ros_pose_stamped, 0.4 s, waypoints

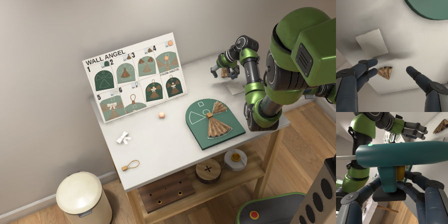R 389 43 143, 19 98 -11, 55 -19 -81, 35, tips 0 -29 146, 12 31 147, -12 15 147. L 602 214 71, 22 -4 -97, 20 98 1, 61, tips 0 40 145, 12 -39 146, -12 -38 146. Base. Camera -508 627 1234, 63 -7 -77, -18 -98 -5
right_pose: {position: {x: 0.3888, y: 0.0434, z: 0.1433}, orientation: {x: -0.728, y: -0.155, z: -0.261, w: 0.615}}
right_gripper: {position: 0.0350}
right_thumb: {thumb_x: 0.0000, thumb_y: -0.0289, thumb_z: 0.1456}
right_index: {index_x: 0.0115, index_y: 0.0313, index_z: 0.1466}
right_middle: {middle_x: -0.0115, middle_y: 0.0151, middle_z: 0.1472}
left_pose: {position: {x: 0.6019, y: 0.2135, z: 0.0710}, orientation: {x: 0.103, y: 0.988, z: -0.009, w: 0.114}}
left_gripper: {position: 0.0612}
left_thumb: {thumb_x: 0.0000, thumb_y: 0.0397, thumb_z: 0.1452}
left_index: {index_x: 0.0115, index_y: -0.0388, index_z: 0.1465}
left_middle: {middle_x: -0.0115, middle_y: -0.0383, middle_z: 0.1460}
base: {forward: 0.0000, left: 0.0000, turn_left: 0.000}

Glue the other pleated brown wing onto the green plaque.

right_pose: {position: {x: 0.3888, y: 0.0430, z: 0.1435}, orientation: {x: -0.727, y: -0.156, z: -0.261, w: 0.615}}
right_gripper: {position: 0.0200}
right_thumb: {thumb_x: 0.0000, thumb_y: -0.0201, thumb_z: 0.1437}
right_index: {index_x: 0.0115, index_y: 0.0230, index_z: 0.1455}
right_middle: {middle_x: -0.0115, middle_y: 0.0049, middle_z: 0.1438}
left_pose: {position: {x: 0.6786, y: 0.1765, z: 0.0604}, orientation: {x: -0.086, y: 0.987, z: -0.028, w: 0.129}}
left_thumb: {thumb_x: 0.0000, thumb_y: 0.0400, thumb_z: 0.1452}
left_index: {index_x: 0.0115, index_y: -0.0386, index_z: 0.1465}
left_middle: {middle_x: -0.0115, middle_y: -0.0386, middle_z: 0.1460}
